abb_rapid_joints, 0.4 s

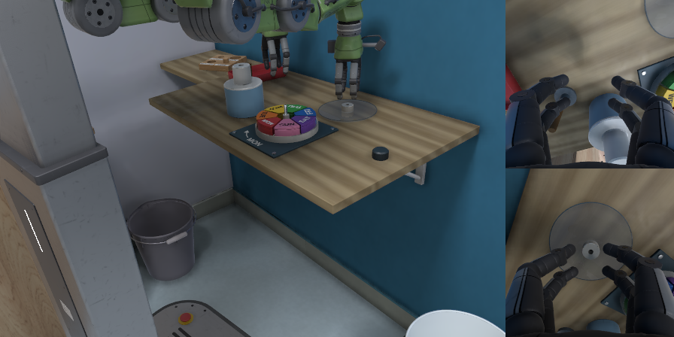R joints -8 28 43 22 143 113 -55, 635 -121 57, 1 0 -100, -90 -44 0, 36, tips 19 -26 146, 18 26 146, -18 26 147, -18 -26 146. L joints -10 17 60 24 136 125 -158, 601 103 100, 0 0 -100, -57 -82 0, 57, tips 19 37 146, 18 -37 147, -18 -37 147, -18 36 147. Torso joints 735. Base. Camera -315 -739 463, 59 64 -49, 70 -71 -9
T_ROB_R: MoveAbsJ [-8.0,27.7,43.3,22.0,142.7,113.1,-55.2], vmax, fine, tool0;
T_ROB_R: g_MoveTo 36.1;
T_ROB_R: Set_thumb [18.5,-26.2,146.4];
T_ROB_R: Set_index [18.4,26.0,146.2];
T_ROB_R: Set_middle [-18.4,26.0,146.7];
T_ROB_R: Set_ring [-18.4,-25.7,146.2];
T_ROB_L: MoveAbsJ [-10.3,16.5,59.7,24.0,136.4,124.8,-157.9], vmax, fine, tool0;
T_ROB_L: g_MoveTo 57.2;
T_ROB_L: Set_thumb [18.5,36.6,146.1];
T_ROB_L: Set_index [18.4,-36.5,146.7];
T_ROB_L: Set_middle [-18.4,-36.7,146.8];
T_ROB_L: Set_ring [-18.4,36.2,146.8];
Set_torso [734.6];
Set_base [0.0,0.0,0.0];

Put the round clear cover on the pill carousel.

T_ROB_R: MoveAbsJ [-7.9,29.5,38.6,20.8,145.3,108.1,-52.7], vmax, fine, tool0;
T_ROB_R: g_MoveTo 27.7;
T_ROB_R: Set_thumb [18.5,-21.2,146.4];
T_ROB_R: Set_index [18.4,22.0,146.2];
T_ROB_R: Set_middle [-18.4,20.8,146.7];
T_ROB_R: Set_ring [-18.4,-21.7,146.2];
T_ROB_L: MoveAbsJ [-10.2,16.5,59.3,24.1,136.6,124.4,-157.6], vmax, fine, tool0;
T_ROB_L: g_MoveTo 57.0;
T_ROB_L: Set_thumb [18.5,36.0,146.1];
T_ROB_L: Set_index [18.4,-36.6,146.6];
T_ROB_L: Set_middle [-18.4,-36.6,146.9];
T_ROB_L: Set_ring [-18.4,36.1,146.9];
Set_torso [737.2];
Set_base [0.1,0.0,0.0];
